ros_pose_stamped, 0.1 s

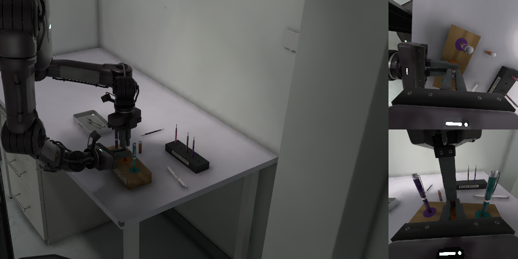R 349 96 75, 84 50 -21, 51 -86 0, 10. L 348 98 111, 0 0 -100, 81 58 0, 8. Base. Camera 204 -1387 998, 22 85 -48, 97 -22 6
right_pose: {position: {x: 0.3493, y: 0.0963, z: 0.0746}, orientation: {x: -0.751, y: -0.206, z: -0.605, w: 0.168}}
right_gripper: {position: 0.0095}
left_pose: {position: {x: 0.3481, y: 0.0977, z: 0.1110}, orientation: {x: -0.456, y: -0.890, z: 0.002, w: 0.002}}
left_gripper: {position: 0.0084}
base: {forward: 0.0000, left: 0.0000, turn_left: 0.000}

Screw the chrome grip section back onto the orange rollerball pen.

right_pose: {position: {x: 0.3487, y: 0.0962, z: 0.0747}, orientation: {x: -0.749, y: -0.207, z: -0.606, w: 0.169}}
right_gripper: {position: 0.0005}
left_pose: {position: {x: 0.3490, y: 0.0972, z: 0.1105}, orientation: {x: -0.453, y: -0.892, z: 0.002, w: 0.001}}
left_gripper: {position: 0.0254}
base: {forward: -0.0001, left: -0.0002, turn_left: 0.000}
